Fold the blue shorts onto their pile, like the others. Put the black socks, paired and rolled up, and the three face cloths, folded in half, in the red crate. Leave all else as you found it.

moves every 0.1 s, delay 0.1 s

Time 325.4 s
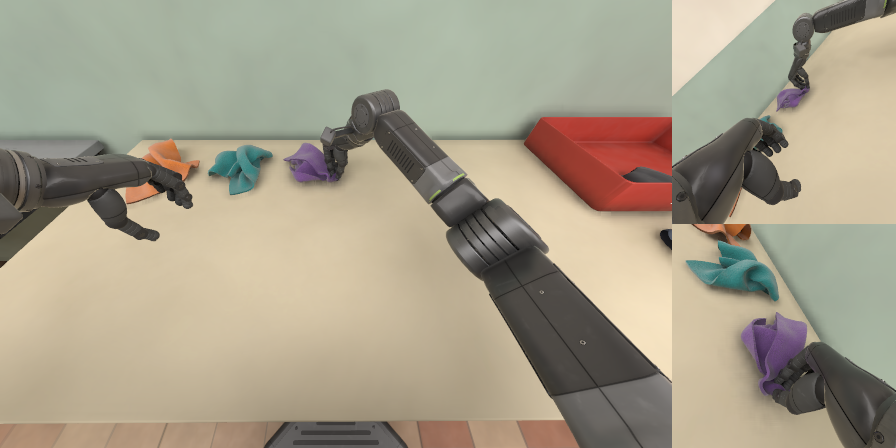C550 R501594380500600500440500580003t515535626i521552626m504552626r487551622l472553609e558566298 L434565311508598516457517411051t515486624i521421625m504421625r488420622l473418609e366561241 E500534

Rt500504499i500497499m500494499r500495500l501495500
Rt501514495i499492497m500496498
Rt502527489i498485494m501494496l500498500
Rt504538482i498479491m501491495
Rt504538481i498479490
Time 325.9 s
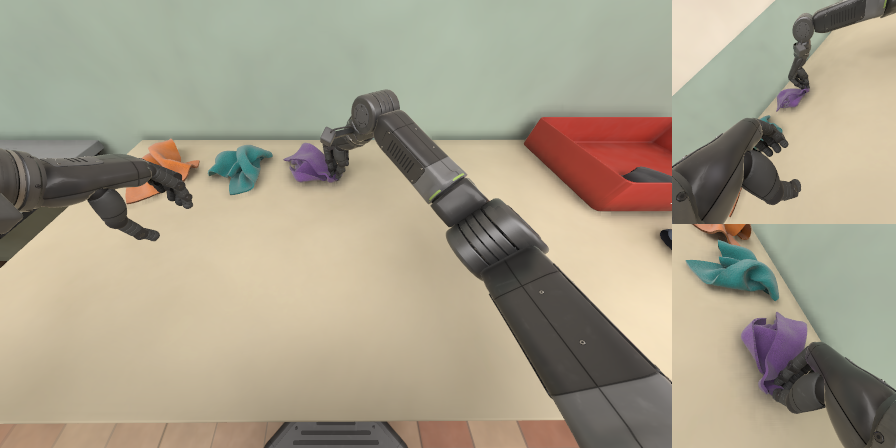C550 R501595380500600500440500580000t515536625i520551626m504550625r487547622l473549609e558566298 L434565311508598515457517411051t515486624i521421625m504421625r488420622l473418609e366561241 E500534

Rm501491495
R503502499
R502502498
R502503497
hold
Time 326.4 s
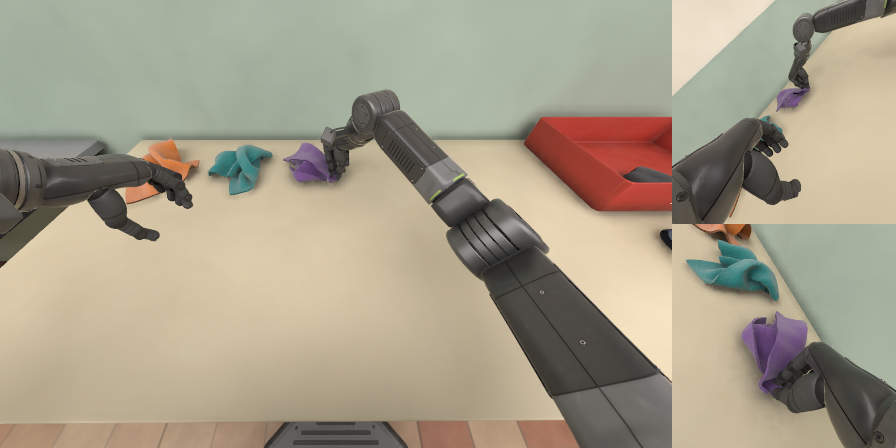C550 R501595379500600500440500580000t515537625i521551626m504550625r487547622l472549609e559566298 L434565311508598515457517411051t515486624i521421625m504421625r488420622l473418609e366561241 E500534

hold
R503503498
hold
R503503497
hold
hold
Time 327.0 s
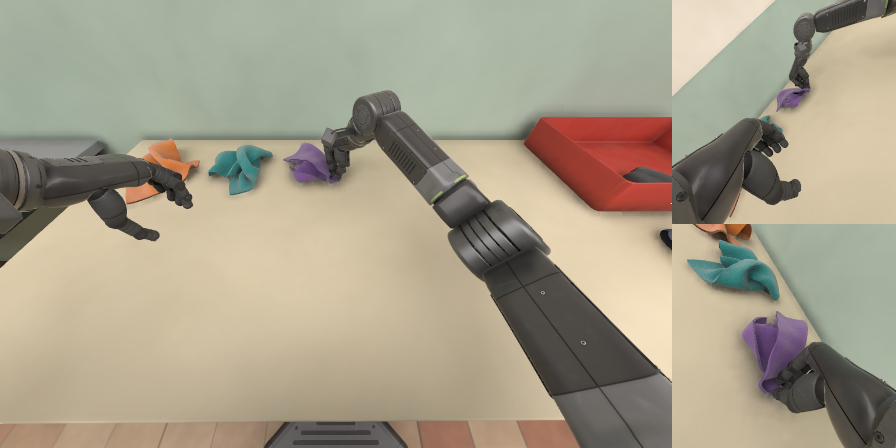C550 R501595379500600500440500580000t515537625i521551626m504550625r487547622l472549609e559567298 L434565311508598515457517411051t515486624i521421625m504421625r488420622l473418609e366561241 E500534

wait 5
R502502498
hold
hold
hold
R505495496501501500500
R508487493502502501500
R510480490503503502500
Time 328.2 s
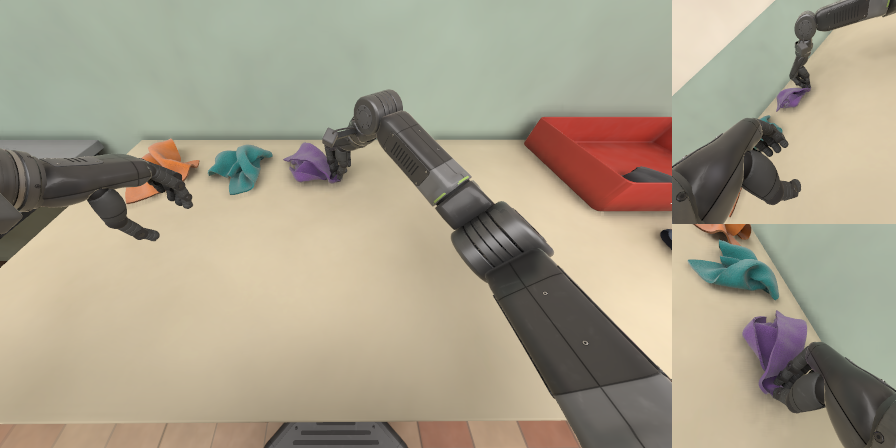C550 R503592377499600502441498581000t515537625i521551626m504550625r487547622l472549609e562567297 L434565311508598515457517411051t515486624i521421625m504421625r488420622l473418609e366561241 E500534

R512477488503503502500
R514478486503503502500
R517480484503504502500
R521480481503504502500
R524479479503504503500
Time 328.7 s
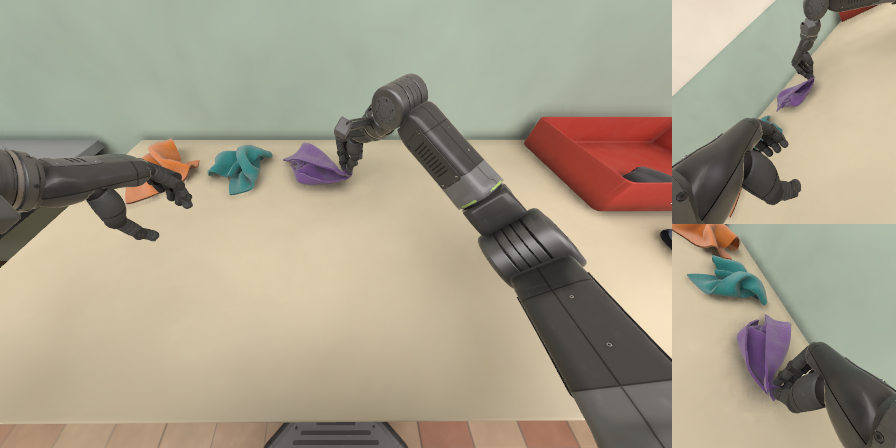C550 R510582370496600508446491584000t515537625i521551626m504550625r487547622l472549609e574569295 L434565311508598515457517411051t515486624i521421625m504421625r488420622l473418609e366561241 E500534

R528480476503504503500t505537482
R530483474503504502500
R531484473503504502500
R530488472503504502500
R530491472502504502500
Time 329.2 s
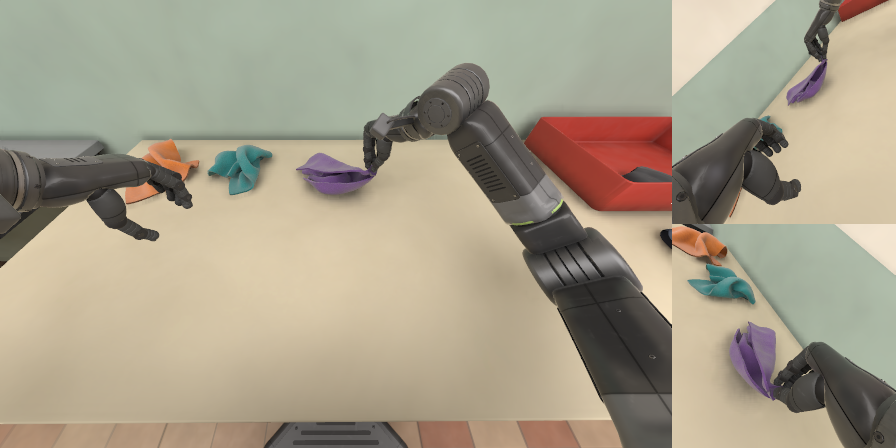C550 R526573356492598516454483587000t515537625i521552626m504550625r487547622l472549609e591573288 L434565311508598515457517411051t515486624i521421625m504421625r488420622l473418609e365561241 E500534

R529493472501504501500e530502482
R528494473501504500500
R527495474501503500500
R525497475500503501500
R524497476500503501500
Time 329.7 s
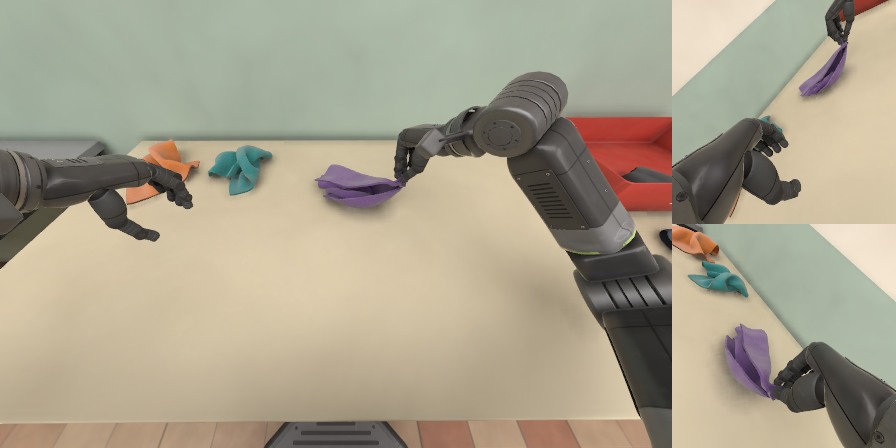C550 R539571343492598518461480590000t515538625i521552626m504550625r487547622l472549609e605574278 L433565311508598515457517411051t515486624i521421625m504421625r488420622l473418609e365561241 E500534

R522497477500503500500
R520498479500502500500
R517498482500502500500
R515499485500502500500
R509499490
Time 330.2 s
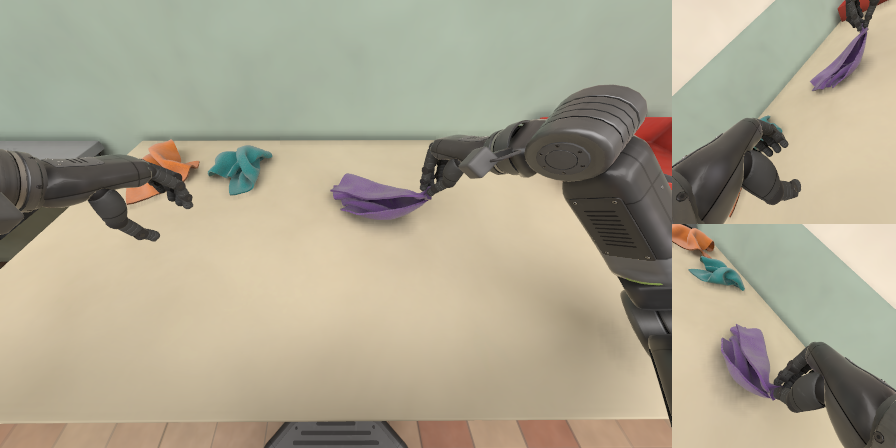C550 R548571334493598519464479591000t515538625i521552626m504550625r487547622l472549609e614575269 L433565311508598515457517411051t515486624i521421625m504421625r488420622l473418609e365561241 E500534

R503500496500500500500
R501499499
hold
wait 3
R497492500 L504498501499499497500
R494486500501500501500 L508497503499497493500
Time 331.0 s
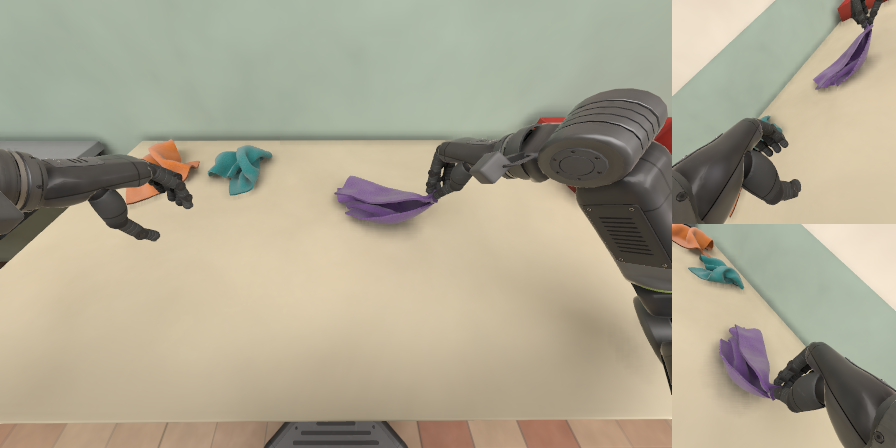C550 R549571333493598519464480591000t515538625i521552626m504550625r487547622l472549609e615574269 L434565311508598515458517411051t515486624i521421625m504421625r488420622l473418609e365561241 E500534

R493481500502501501500 L510497505498496490500
R493479499 L512497505498495489500
R491476499502501501500 L513496506498495488500
R490474499 L514495507497495487500
R490471500502501501500i497478490m501490495 L516495508497494486500
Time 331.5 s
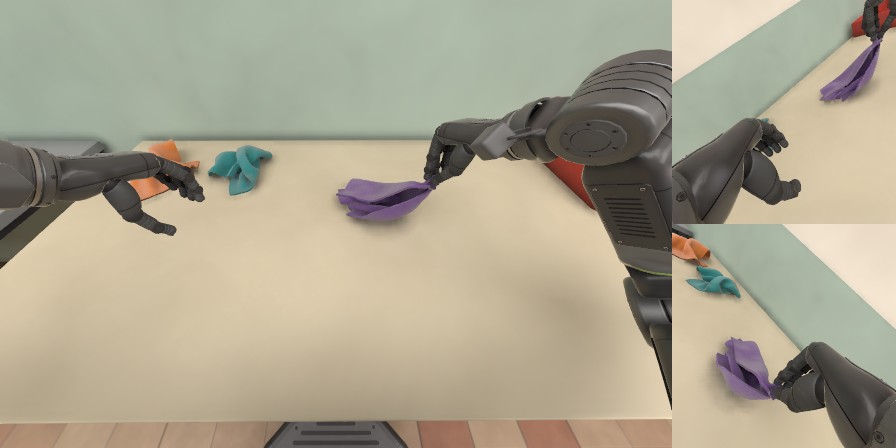C550 R544559334491597522466476591000t515538625i521552626m504551625r487547622l472549609e610569276 L441563314528595512470521407051t515486624i521421625m504421625r488420622l473418609e367565245 E500534

R490469500502501501500 L517495508497493485500
R490468499502501501500 L518496507497493484500
R489466498503501501500t505537482 L518495508497493483500
R489466499503502501500 L518495509497493483500
R489465499504502501500 L520495509496493482500
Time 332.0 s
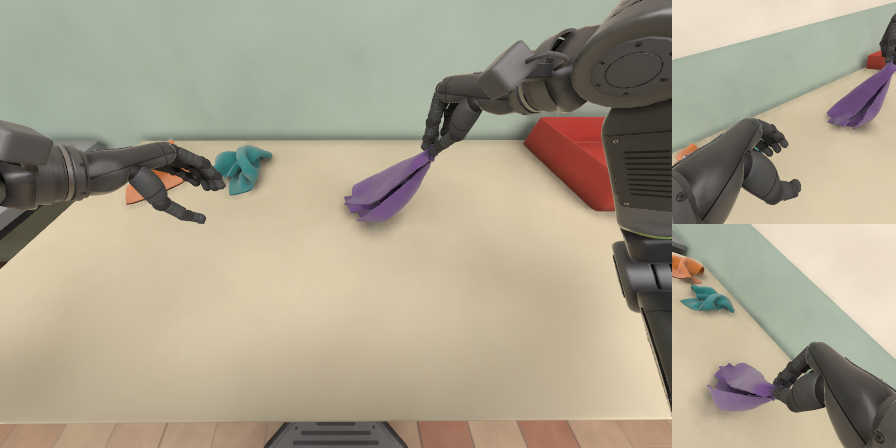C550 R539544334490596526468472590000t515537625i522551626m506550626r487547622l472549609e603559284 L450561319550586511486521403051t515486624i521421625m504421625r488420622l473418609e370570250 E500534

R490464498504502501500m499489494 L520496509496493482500
R491464497504502501500e489474508 L520496509496492482500
R491464497504502501500t505538481e495468503 L520496508497492483500
R491465497504502501500i496478489e496468501 L520496507497493483500
R492467497504502502500m503490495 L519496507497493484500
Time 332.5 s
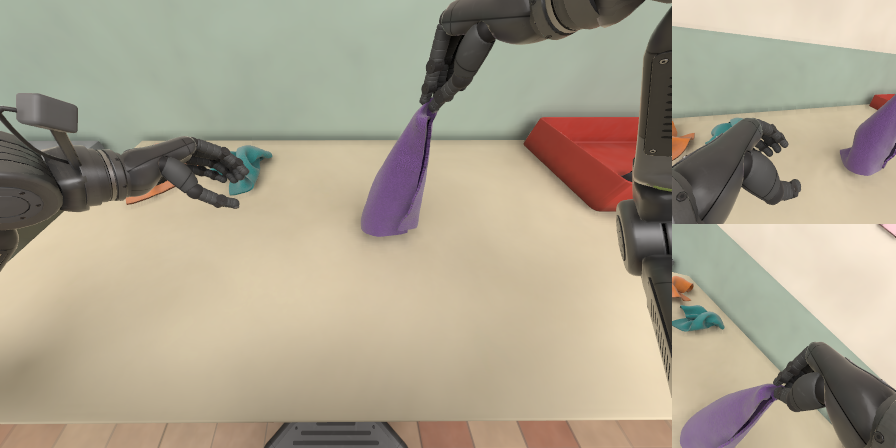C550 R533524334490594533472465590000t514538625i522551626m502549625r487547622l472549609e598544287 L462558324575565514506515401051t515486624i521421625m504421625r488420622l473418609e375578255 E500534

R492468497503502502500 L518496508497493484500
R493470497503502501500 L517497507497494485500
R494472496503501501500e493477499 L516497506497494486500
R500499498500500500500e500500500 L500499499500500500500
hold
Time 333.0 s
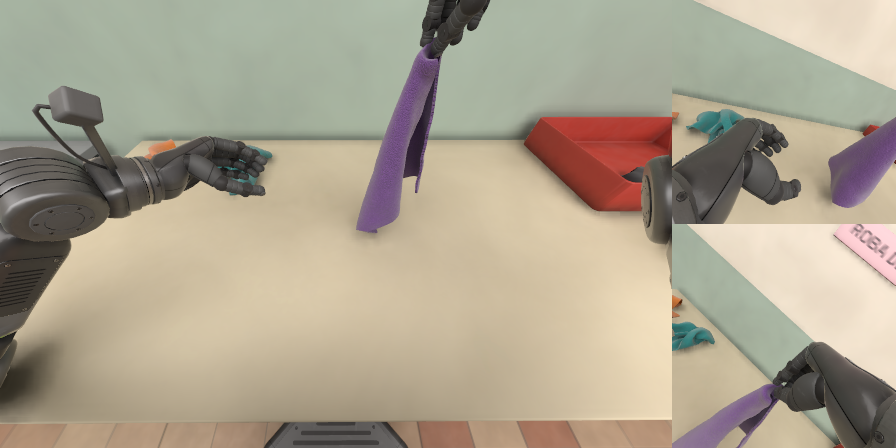C549 R530512333489592537475461589000t514538625i523551626m502550626r487547622l472549609e594535288 L468557327584552518515509402051t515486624i521421625m504421625r488420622l473418609e379583258 E500534

R503508501
hold
hold
L500499499
Le498496499
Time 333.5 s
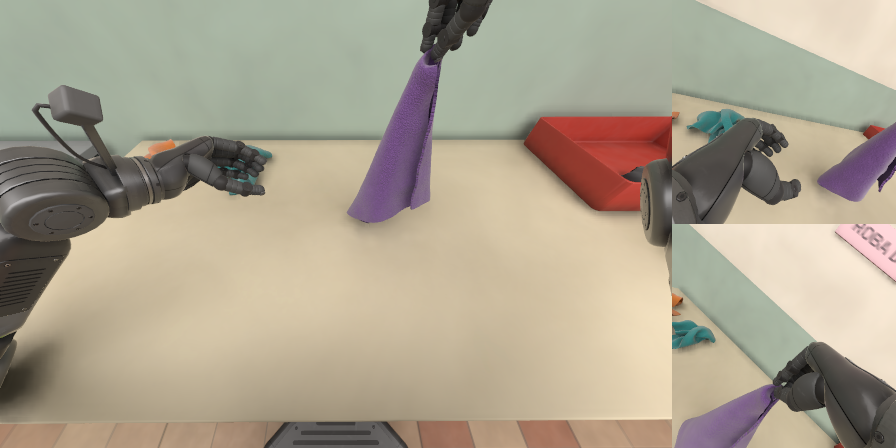C550 R530514333490593536475462589000t514538625i523551626m502550626r487547622l472549609e594537288 L467557327583552518516509402051t515486624i521421625m504421625r488420622l473418609e379583258 E500534

Le495493498
Le494490497
hold
hold
hold
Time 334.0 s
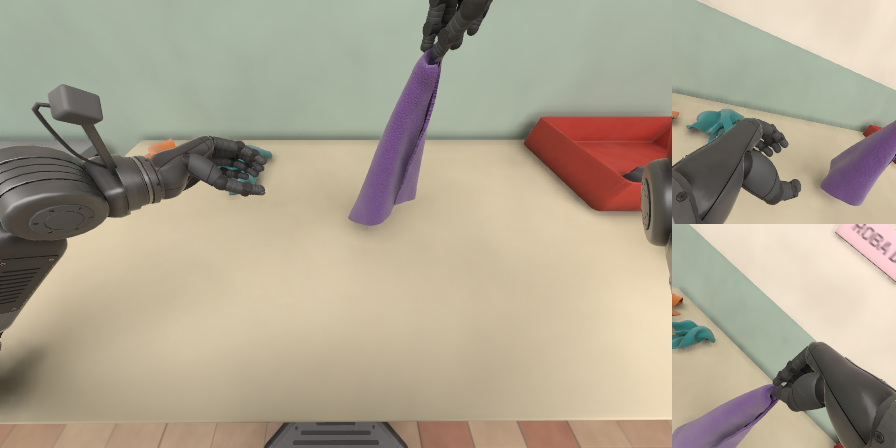C550 R530514333490593536475462589000t514538625i523551626m502550626r487547622l472549609e594537288 L467557327584552518516509402051t515486624i521421625m504421625r488420622l473418609e377580257 E500534

hold
hold
hold
hold
Le496493498
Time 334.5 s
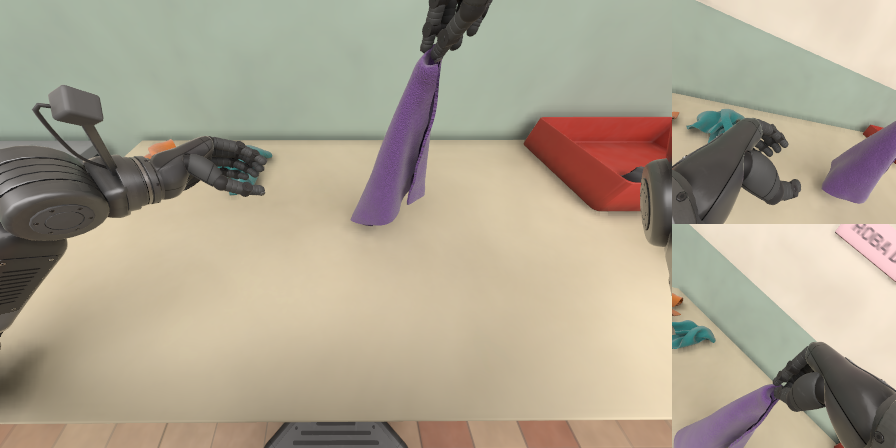C550 R530514333490593536475462589000t514538625i523551626m502550626r487547622l472549609e594537288 L467557327583552518515509402051t515486624i521421625m504421625r488420622l473418609e377580257 E500534

Le490481495
Le486473492
Le487471492
Le490472493
Le491475493
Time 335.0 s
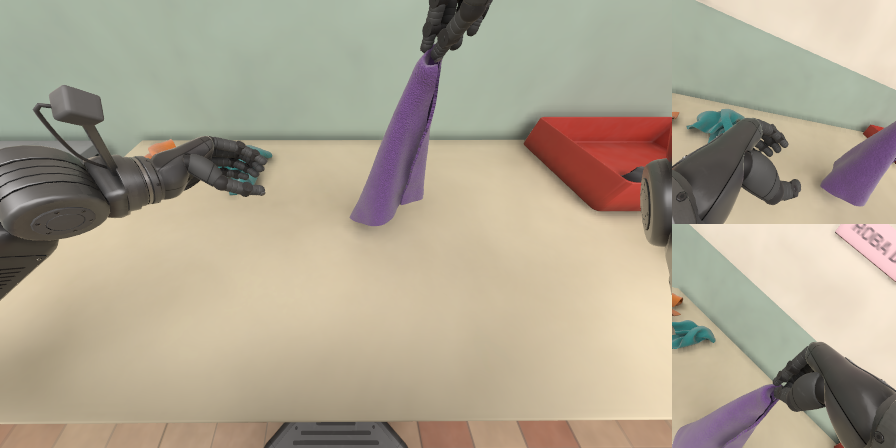C550 R530514333490593536475462589000t514538625i523551626m502550626r487547622l472549609e594537288 L468557327583552518515509402051t515486624i521421625m504421625r488420622l473418609e371568254 E500534

Le493476494
Le494478495
Le496479496
Le497481496
Le497483496
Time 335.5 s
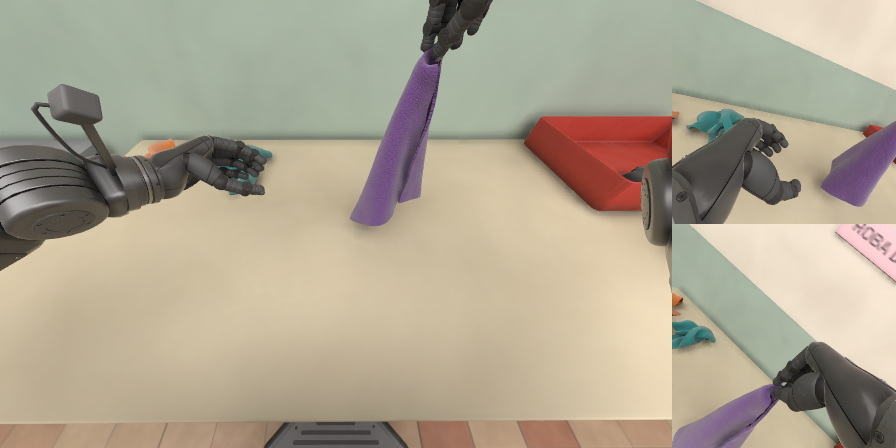C550 R530514333490593536475462589000t514538625i523551626m502550626r487547622l472549609e594537288 L467557327583552518516509402051t515486624i521421625m504421625r488420622l473418609e368556251 E500534

Le498483497
L501499499e498483497
Le499483497
hold
hold
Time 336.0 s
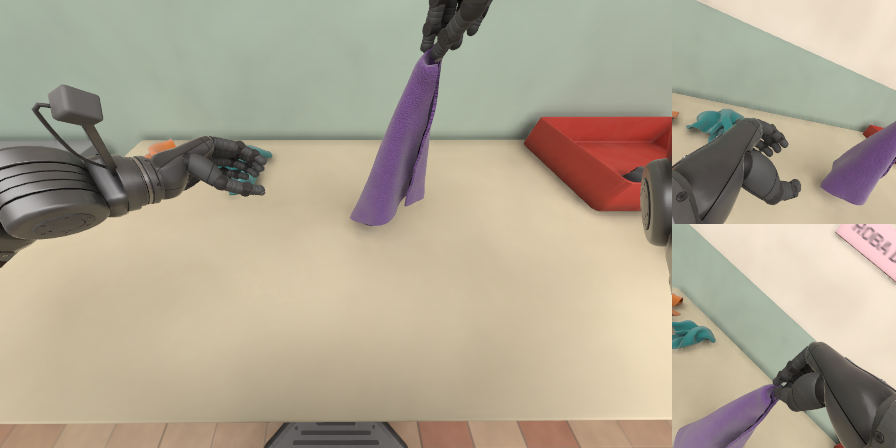C549 R530515333490593536475462589000t514538625i523551626m502550626r487547622l472549609e595537288 L467557327584552518516509402051t515486624i521421625m504421625r488420622l473418609e368549249 E500534

hold
hold
hold
hold
hold
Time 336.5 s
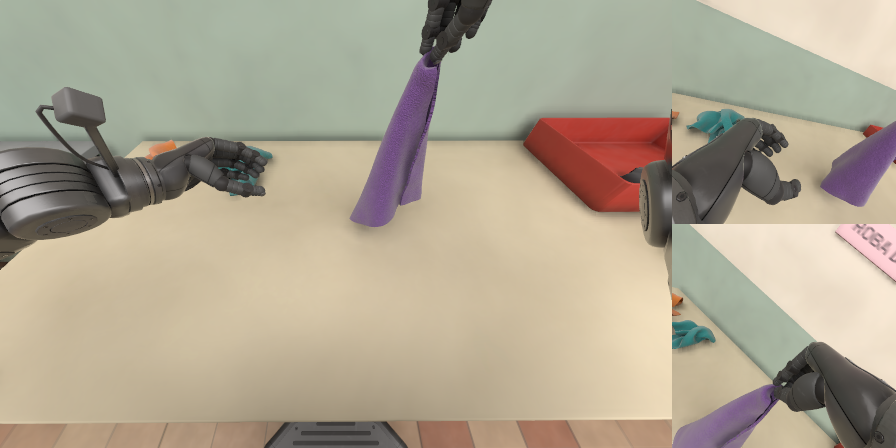C549 R530515334490593536475462589000t514538625i523551626m502550626r487547622l472549609e595537288 L467557327583552518516509402051t515486624i521421625m504421625r488420622l473418609e368549249 E500534

hold
hold
hold
hold
hold
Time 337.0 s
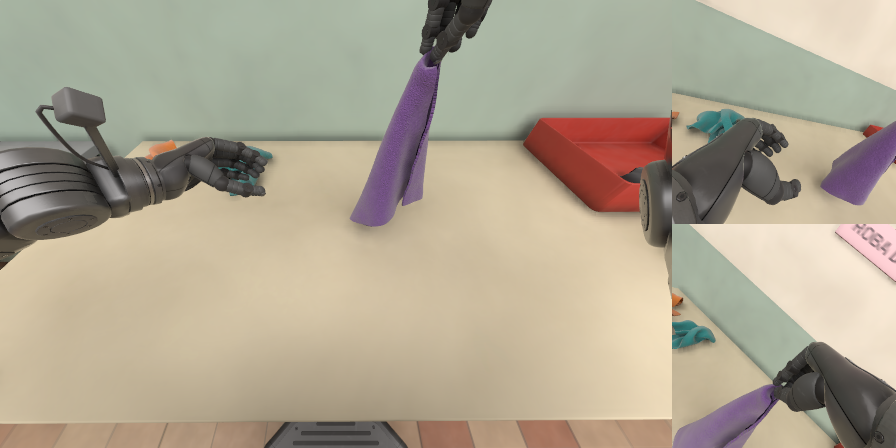C549 R530515334490593536475462589000t514538625i523551626m502550626r487547622l472549609e595537288 L468557327583552518516509402051t515486624i521421625m504421625r488420622l473418609e368549249 E500534

hold
hold
R501498498 L500497499
R501491497501500500500e496497500 L500491498e501501500
R500482496e494490498 L501482497501500500500e502499500
R500475495e493483495 L501475497e504493499
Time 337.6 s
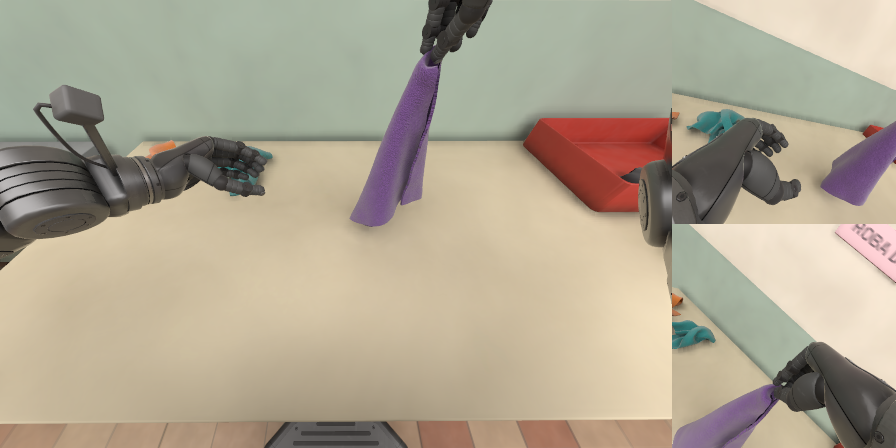C549 R530514334490592537474462589000t514538625i523551626m502550626r487547622l472549609e593537289 L467557328584552518515509402051t515486624i521421625m504421625r488420622l473418609e368550250 E500534

R501472496e493479494 L500472497501500500500e505489499
R501470498501500500500e493477494 L500470499e505488500
R501475500e494481494 L501475500e505489501
R501478501e495482494 L501478500e505489500
R501479501e496482494 L501479500e505487499
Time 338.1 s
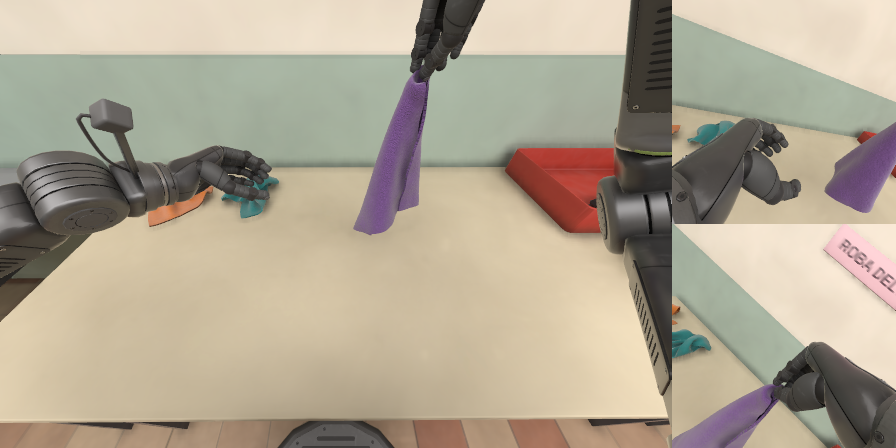C545 R530515343490592538474461588000t514538625i523551626m502550626r487547622l472549609e590540295 L468558337584552518515510402051t515486624i521421625m504421625r488420622l473418609e371559259 E500534

R501480499500500500500e496483494 L501480499e505488499
R501480500e496483495 L501480499e506489500
R501481501e496484495 L501481500e506492500
R501485501499500500500e496487496 L501485501499500500500e507495500
R501490501e496491496 L500489501e507498499
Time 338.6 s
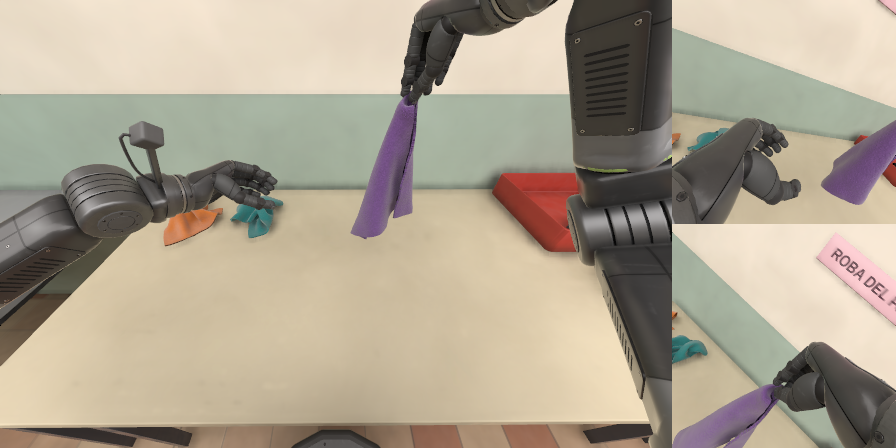C541 R530519351490592537474461589000t514538625i523551626m502550626r487547622l472549609e588545300 L468561344584552518515510402051t515486624i521421625m504421625r488420622l473418609e373568266 E500534

R501496501e496498499 L500495501e506504500
L501500499e503506501
hold
hold
hold
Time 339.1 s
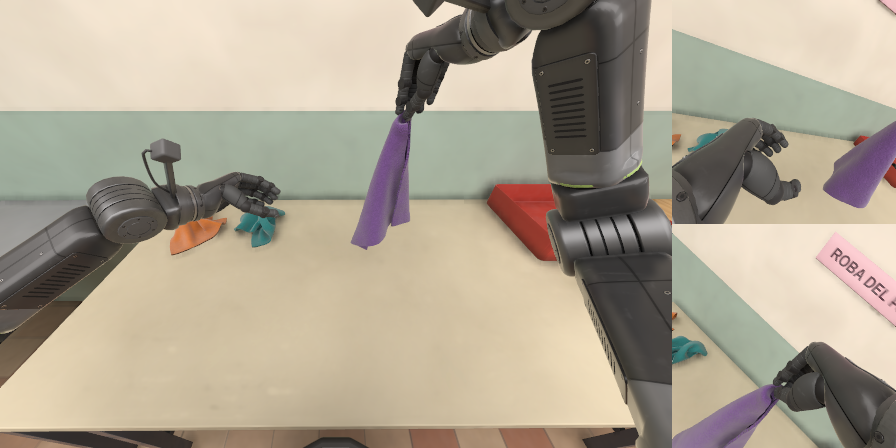C540 R530522354490593536474462589000t514538625i523551626m502550626r487547622l472549609e587550302 L468565347584552518515509402051t515486624i521421625m504421625r488420622l473418609e375574268 E500534

hold
hold
hold
hold
R499498500500502500500 L503498499500498500500t500496500i500503500m500503500r500504500l500503500
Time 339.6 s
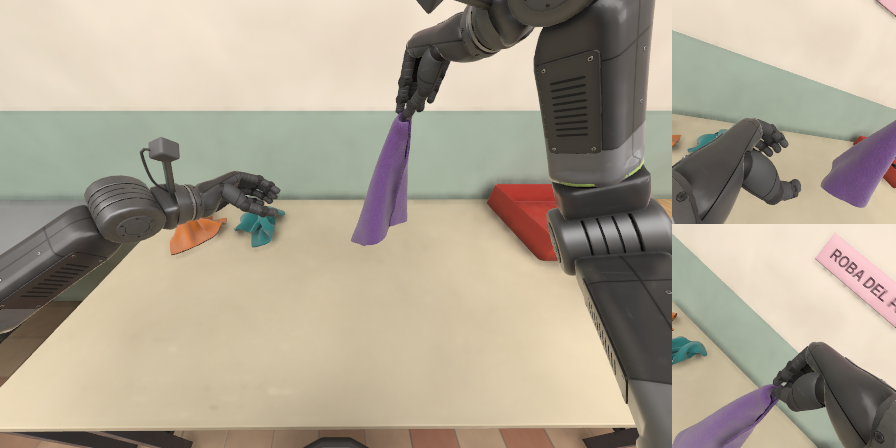C540 R530522353490593536474462589000t514538625i523551626m502550626r487547622l472549609e587550302 L468565347584552518515509402051t515486624i521421625m504421625r488420622l473418609e375573268 E500534

R496498500500505500500 L505498497500497500500t500494500i500505500m500505500r500505500l500505500
R494498500500507500500 L507498496499496499500i500505500m500505500r500505500l500505500
R493498501500507500500 L507498496499496499500i500502500m500501500r500503500
R492498502500508500500 L509498496499495499500t501487498i500507499m500503499
R492498502500509500500e493489501 L509498496500494499500t500498500i500502500m500501500l500501500
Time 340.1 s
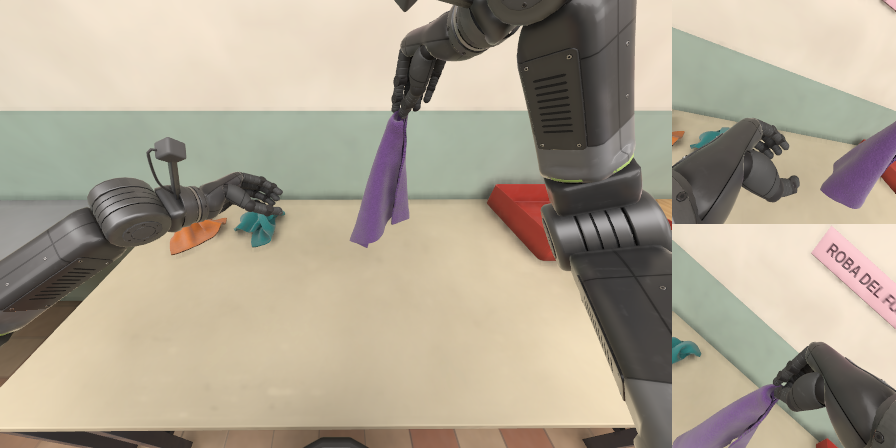C540 R528522355493593537483463591000t514538625i523551626m502550626r487547622l472549609e583547303 L470564346583551522521508403041t515481624i521425625m504425625r488425622l473423609e377575270 E500534

R491498502501510500500e496483499 L510498495500494499500t500490498i500507499m500504499
R491498502501511500500e496480498 L511498495499494499500t499506501i500498501m500500501
R491498502500511501500e495480498 L511498495499494499500i500498500
R490497502500511501500e491477498 L512497495499493499500
R490498503500512500500e490478498 L512498494499493499500
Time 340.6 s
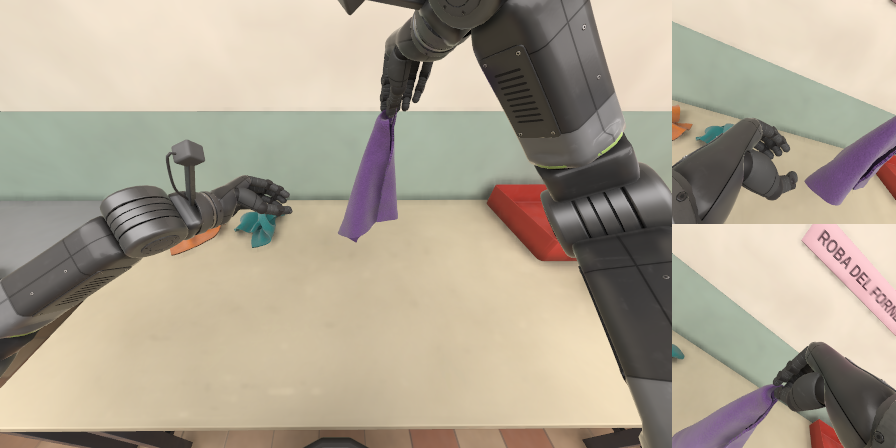C540 R522522357501593537503463593000t514538625i523551626m502550626r487547622l472549609e580537303 L476564344581550532533506406037t515479624i521427625m504427626r488426622l473424609e381577276 E500534

R489497503501512500500e486478498 L512497494500493499500
R489498503500512500500e486478497 L512498494499493499500
R489498503500512500500e484479497 L513497495499492499500
R490498503500512500500e483479496 L513498495499493499500
R489498503500512500500e480480496 L512498495500493499500
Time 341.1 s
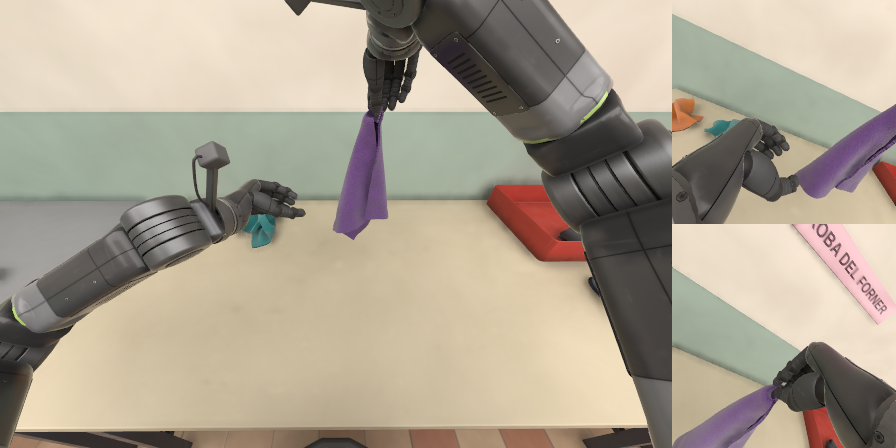C540 R517522359509593536523462590000t513539625i523551626m502550626r487547622l472549609e572526301 L481563342577548542546503411038t515480625i521427625m504427626r488426622l473424609e389579284 E500534

R490497502500511500500e481480495 L511498495499493499500
R490497502501511500500e480482495 L511497494499494499500
R491498502501510500500e480484495 L511497495499494499500
R492499503500509500500e480488496 L510498495500494499500
R493498502500508500500e482490496 L509498496500495499500
